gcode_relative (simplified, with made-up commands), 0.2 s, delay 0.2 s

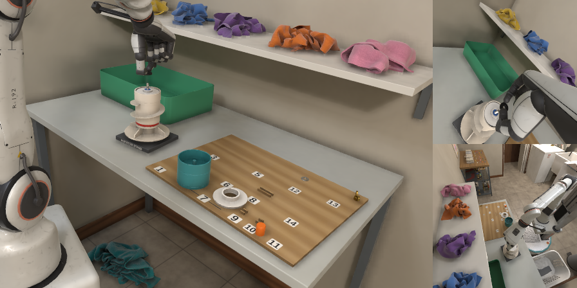R 523 380 232, 3 2 -100, 76 65 4, 9, tips 24 44 155, 25 85 158, 9 63 91, -14 60 82, -31 58 74. Base. Camera 19 -666 572, 54 71 -44, 82 -57 8

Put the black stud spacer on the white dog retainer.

G91 G1 X-0.9 Y-0.5 Z-7.9 A0.0 B0.0 C0.0 S0.0
